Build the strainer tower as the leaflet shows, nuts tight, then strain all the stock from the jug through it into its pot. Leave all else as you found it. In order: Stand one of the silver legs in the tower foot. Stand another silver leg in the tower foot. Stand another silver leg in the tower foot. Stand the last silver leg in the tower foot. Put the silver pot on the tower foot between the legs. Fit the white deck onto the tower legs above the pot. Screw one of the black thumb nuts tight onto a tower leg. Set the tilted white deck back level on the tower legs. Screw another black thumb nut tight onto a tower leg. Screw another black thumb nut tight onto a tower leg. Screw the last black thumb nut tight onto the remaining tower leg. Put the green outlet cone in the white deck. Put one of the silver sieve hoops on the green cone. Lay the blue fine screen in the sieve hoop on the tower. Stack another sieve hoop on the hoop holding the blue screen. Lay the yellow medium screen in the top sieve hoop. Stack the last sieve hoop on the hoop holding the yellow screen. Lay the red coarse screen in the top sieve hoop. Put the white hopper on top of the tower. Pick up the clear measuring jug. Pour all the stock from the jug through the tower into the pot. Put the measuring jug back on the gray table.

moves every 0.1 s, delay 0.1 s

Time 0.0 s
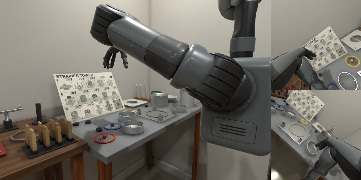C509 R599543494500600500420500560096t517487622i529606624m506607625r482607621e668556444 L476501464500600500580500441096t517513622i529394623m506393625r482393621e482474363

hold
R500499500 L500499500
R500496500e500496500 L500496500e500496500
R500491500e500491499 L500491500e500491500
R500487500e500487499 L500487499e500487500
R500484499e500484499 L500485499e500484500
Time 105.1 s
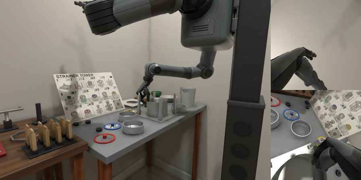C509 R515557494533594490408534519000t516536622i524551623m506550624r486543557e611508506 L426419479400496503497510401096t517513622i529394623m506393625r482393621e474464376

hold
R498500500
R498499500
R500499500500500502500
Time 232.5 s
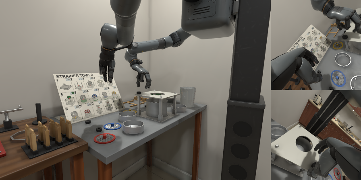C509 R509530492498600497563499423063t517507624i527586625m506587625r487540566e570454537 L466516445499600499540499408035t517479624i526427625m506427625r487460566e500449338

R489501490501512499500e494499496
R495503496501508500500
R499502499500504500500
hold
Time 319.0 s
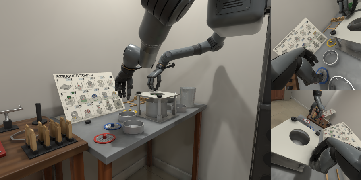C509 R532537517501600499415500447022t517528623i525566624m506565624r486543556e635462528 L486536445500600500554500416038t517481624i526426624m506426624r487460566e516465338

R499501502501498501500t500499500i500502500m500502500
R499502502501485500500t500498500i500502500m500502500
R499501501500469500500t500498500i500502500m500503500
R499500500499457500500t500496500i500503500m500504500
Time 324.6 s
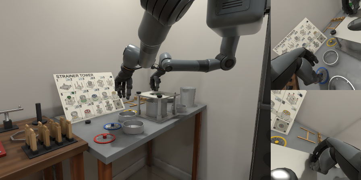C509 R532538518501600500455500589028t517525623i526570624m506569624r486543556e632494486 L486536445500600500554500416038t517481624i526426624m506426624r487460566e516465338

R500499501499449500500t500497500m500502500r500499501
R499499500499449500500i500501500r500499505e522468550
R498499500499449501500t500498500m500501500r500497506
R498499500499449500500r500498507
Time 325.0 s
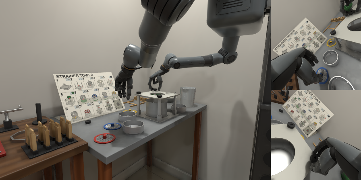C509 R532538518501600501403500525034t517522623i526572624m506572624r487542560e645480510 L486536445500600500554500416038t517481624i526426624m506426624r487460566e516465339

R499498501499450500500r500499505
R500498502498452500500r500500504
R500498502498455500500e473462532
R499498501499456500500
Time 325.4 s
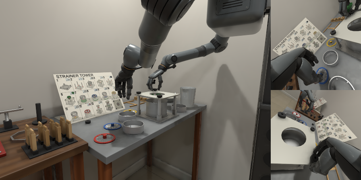C509 R533538518500600502407501463035t517521623i526572624m506572624r487540566e641464526 L486536445500600500554500416038t517481624i526426624m506426624r487460566e516465338

R499498499499454500500r500500501
R498498498498451500500
R498498498498449500500
R499498498498448499500
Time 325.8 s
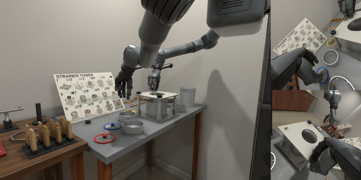C509 R532538518499600501453500412035t517521623i526573624m506572624r487540567e626458531 L486536445500600500554500416038t517481624i526426624m506426624r487460566e516465338

R499499498499448499500
R499499498499448499500
R499498498499448499500e452492487
R499498499500449500500
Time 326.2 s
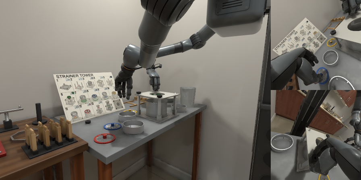C509 R532538518499600499527500404035t517521623i526573624m506572624r487540567e605459527 L486536445500600500554500416038t517481624i526426624m506426624r487460566e516465338

R499499500500451500500e465491486
R500499500500456499500
R499499500500468499500
R500500499500486499500
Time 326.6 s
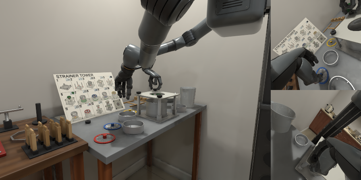C509 R532538518499600499582500442035t517521623i526573624m506572624r487540567e591455522 L486536445500600500554500416038t517481624i526426624m506426624r487460566e516465338

hold
hold
hold
R500499500501500500500t500504500i500496500m500496500
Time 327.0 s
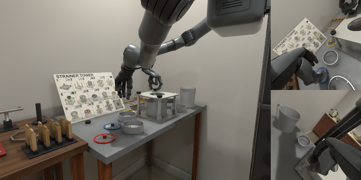C509 R532538518500600499585499448035t517521623i526573624m506572624r487540567e589455521 L486536445500600500554500416038t517481624i526426624m506426624r487460566e516465338

R501500500
R501500500501501501500
R501500500501503501500t500503500i500496500m500496500
R501500501501511500500t500503500m500496500
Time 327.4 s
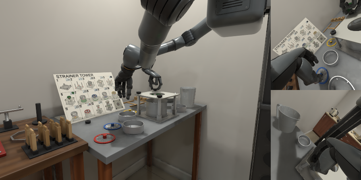C509 R532538518499600500584501446027t517525623i525569624m506568624r487540567e590455522 L486536445500600500554500416038t517481624i526426624m506426624r487460566e516465338

R501501500500525500500i500496500m500499500
R500501500500537500500i500501500
R500501501500545500500t501509498i500498500m500497499r500500498
R501501501500549500500t502516495i500495498m500492497r500500497
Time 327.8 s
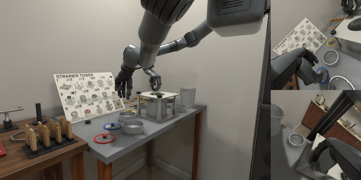C509 R532538518500600501555501417025t516526623i525567624m506568624r487540567e594456524 L486536445500600500554500416038t517481624i526426624m506426624r487460566e516465338

R501500501500550500500t502516496i499492498m500491497
R501500501501550500500t502516496i499491498m500489497r500500497
R500500501501551501500t502515496r500500497
R500501501501551501500
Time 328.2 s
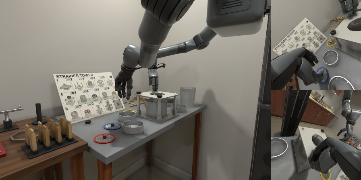C509 R532538518501600501483501401022t516529623i525567624m506567624r487540563e611459529 L486536445500600500554500416038t517481624i526426624m506426624r487460566e516465338

R501501502501551500500r500500497
R501502503501551500500
R501502503502551501500
R501502502502550501500r500501497
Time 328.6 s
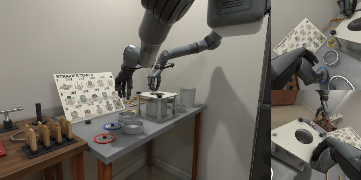C509 R532538517502600500419502441022t518529623i525567625m506566625r487540560e631460530 L486536445500600500554500416038t517481624i526426624m506426624r487460566e516465338

R501502501501550501500
R501502501501551500500
R501503501501551500500
R501503501502551500500t500515496r500501499
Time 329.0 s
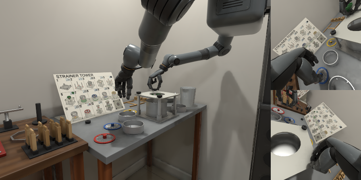C509 R532538517501600497401502513022t518528623i525567625m506566625r487541557e644471520 L486536445500600500554500416038t517481624i526426624m506426624r487460566e516465338

R502502501502551500500
R502502501502551500500
R502502500501551499500
R502502500501548499500
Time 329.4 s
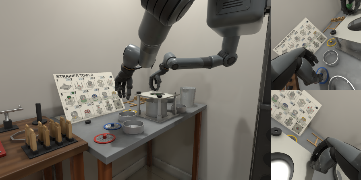C509 R532537517498600497437501578022t517528623i525566625m506566625r486542556e641488499 L486536445500600500554500416038t517481624i526426624m506426624r487460566e516465338

R502502500501543499500
R502502499501531499500
R502502499501514499500
R502501500501503499500
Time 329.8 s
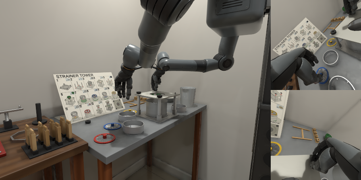C509 R532538517497600498487502599022t517528623i525566624m506566625r486542556e628495484 L486536445500600500554500416038t517481624i526426624m506426624r487460566e516465339

hold
hold
R501500500500500500500
hold
hold
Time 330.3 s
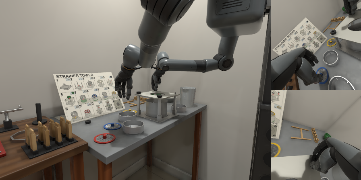C509 R532537517496600498488502599022t517528623i525566624m506566625r486542556e627495484 L486536445500600500554500416038t517481624i526426624m506426624r487460566e516465338

hold
R501500500500500500500
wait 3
R501501500501500498500t500511497i500495499m500494498
R502502500501501496500t500503499i500499499m500498499
R502502501501501496500t500499500i500501500m500501500
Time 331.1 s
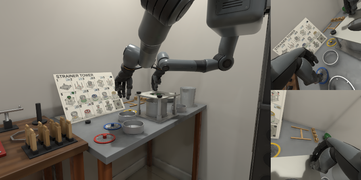C509 R532537517497600498488501599022t517528623i525566625m506566625r486542556e627495484 L486536445500600500554500416038t517481624i526426624m506426624r487460566e516465338

R502502501502498497500t500499500i500501500m500501500
R502502501501484498500t500499500i500502500m500502500
R502501501500468499500t500498500i500503500m500503500
R502500501499457500500t500496500i500505500m500506500r500499502e536488531
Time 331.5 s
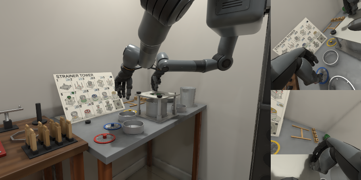C509 R532538518501600500479500598026t517525623i525568624m506567625r486542556e628494485 L486536445500600500554500416038t517481624i526426624m506426624r487460566e516465338

R501500501499450500500t500495500r500499505
R500499501499448500500t500497500r500498508
R499499500498447500500m500501500e523466549
R498499499498447500500r500499505
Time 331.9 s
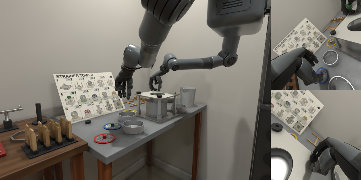C509 R533538518501600501421500561036t517521623i526572625m506573625r487541561e643487500 L486536445500600500554500416038t517481624i526426624m506426624r487460566e516465338

R499498500499448500500r500500503
R499498501499451501500
R499498502498454501500
R500499502498457500500
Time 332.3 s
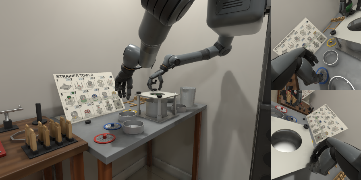C509 R533538517500600502401501488036t517520623i526573625m506573625r487540566e643468523 L486536445500600500554500416038t517481624i526426624m506426624r487460566e516465338

R500498501499458499500
R499498500499456499500
R499498498498452500500
R499498498498449500500
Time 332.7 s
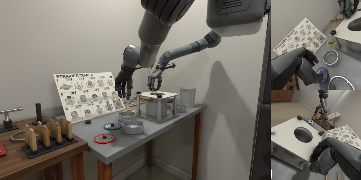C509 R533539518500600502427501431036t517520623i526573625m506573625r487540566e631456532 L486536445500600500554500416038t517481624i526426624m506426624r487460566e516465338

R499498498498447500500
R499498498499446499500
R499498498499447499500
R499498498499447499500
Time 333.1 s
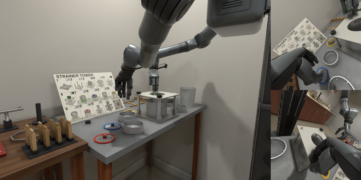C509 R533538518499600500496500400036t517520623i526573625m506573625r487540566e612457530 L486536445500600500554500416038t517481624i526426624m506426624r487460566e516465338

R499499498499447499500
R499499499500446500500e462493485
R500499500500446500500
R500498500500448499500
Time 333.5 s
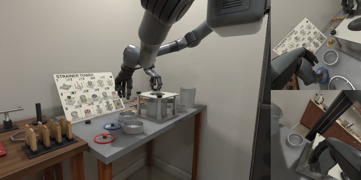C509 R533538518499600499568500427036t517520623i526573625m506573625r487540566e594456524 L486536445500600500554500416038t517481624i526426624m506426624r487460566e516465338

R499499499500453499500
R499499499500462500500
R500499499501479500500
R500499500501493500500
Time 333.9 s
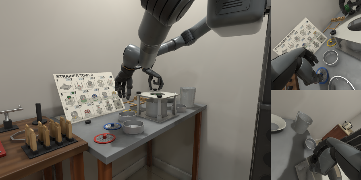C509 R533538517500600498599500487036t517520623i526573625m506573625r487540566e588454521 L486536445500600500554500416038t517481624i526426624m506426624r487460566e516465338

hold
hold
Rt500503500i500497500m500496500
R499501500500501499500t500505500i500495500m500495500
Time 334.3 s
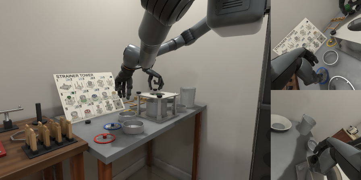C509 R533538518500600499600500493036t517521623i526573625m506573625r487540566e587454521 L486536445500600500554500416038t517481624i526426624m506426624r487460566e516465338

R499501500501501499500m500495500
R499500500501502500500t500504500i500495500m500495500
R500500500500506500500t500504500i500496500m500496500
R500501500500520500500m500500499
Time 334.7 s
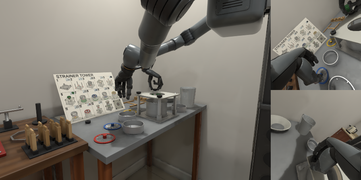C509 R532538518500600500600500490026t517525624i525567625m506567625r487540566e587454520 L486536445500600500554500416038t517481624i526426624m506426624r487460566e516465338

R500501500500534500500t500504499i500499500m500498499
R501501500500544500500t501511497i500497499m500494498r500500498
R501501500500549500500t502517495i499493498m500490497r500500497
R501500500501550500500
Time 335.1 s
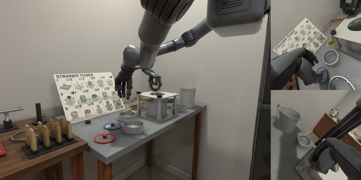C509 R532538517501600500580499440023t516527623i525566624m506567625r487540565e589456520 L486536445500600500554500416038t517481624i526426624m506426624r487460566e516465338

R501500501501550501500t503517496i499491498m500490497r500500497
R501501501500551501500r500500497
R501501501500551501500
R500501502501550500500i499492498r500500497
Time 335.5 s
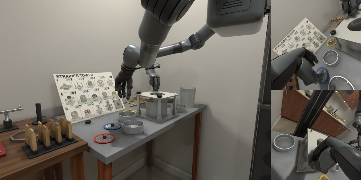C509 R532538517500600500516500401021t517528623i525565625m506566625r487540562e603460526 L486536445500600500554500416038t517481624i526426624m506426624r487460566e516465338

R500502502501551500500t502514496i499493498m500492497
R501502502501550500500t501512497i499494498r500501497
R501502502501551500500t501511497m500493498
R501502502502548501500t501510497r500501498
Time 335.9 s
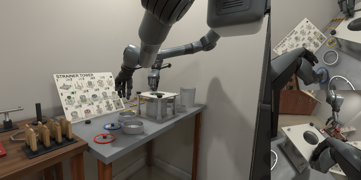C509 R532538517502600499443500418022t517528623i525566625m506566625r487541558e623462529 L486536445500600500554500416038t517481624i526426624m506426624r487460566e516465338

R501502502502543501500t501512497r500501499
R501502502501530501500t501513496i499492498m500491497r500501499
R500501502501513501500t501515496i499491498r500501499
Rm500490497
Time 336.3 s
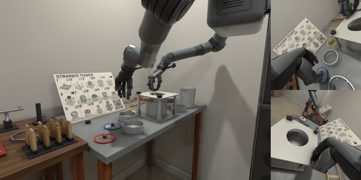C509 R532538517500600498409500458022t518528623i525566624m506566625r487542557e638463527 L486536445500600500554500416038t517481624i526426624m506426624r487460566e516465338

hold
R500500501500500500500m500491497
hold
hold
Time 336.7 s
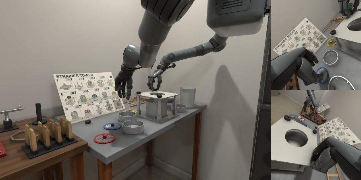C509 R532538517500600498408499460021t518528623i525565625m506566625r486543556e639464527 L486536445500600500554500416038t517481624i526426624m506426624r487460566e516465338

hold
hold
R500500500500500500500
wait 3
R500501502502500500500t500510497i500495498m500494498
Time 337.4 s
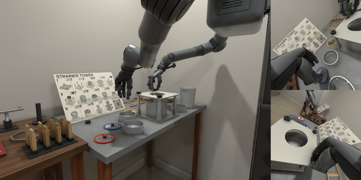C509 R532538517500600497408499460021t517528623i525565625m506566625r486543556e639464527 L486536445500600500554500416038t517481624i526426624m506426624r487460566e516465338

R500501503503500500500t500502500i500499500m500499500
Rt500499500i500501500m500501500
R500501503501498499500t500499500i500501500m500501500
R500501503501486499500t500498500i500502500m500502500
